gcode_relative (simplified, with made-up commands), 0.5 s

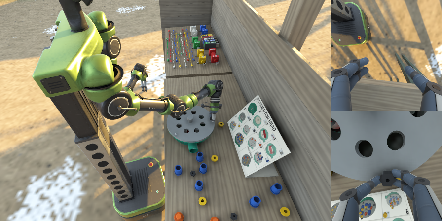R 639 -29 940, 2 -1 -100, 39 92 0, 21, tips 0 -20 144, 12 19 146, -12 19 146. L 264 491 927, 0 0 -100, 22 98 -1, 79, tips 0 49 145, 12 -47 147, -12 -48 147. Base. Camera 178 -749 1888, 13 68 -72, 96 -27 -7

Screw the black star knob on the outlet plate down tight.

T1 G91 G1 X0.1 Y0.3 Z0.6 A0.0 B0.0 C0.0 S27.0
T1 M100 (thumb) 0.0 -36.8 19.0
T1 M100 (index) 0.0 35.6 15.3
T1 M100 (middle) 0.0 36.9 17.1
T2 G91 G1 X-0.3 Y-0.1 Z0.2 A0.0 B0.0 C0.0 S79.8
M100 (base) 0.1 -0.1 0.0
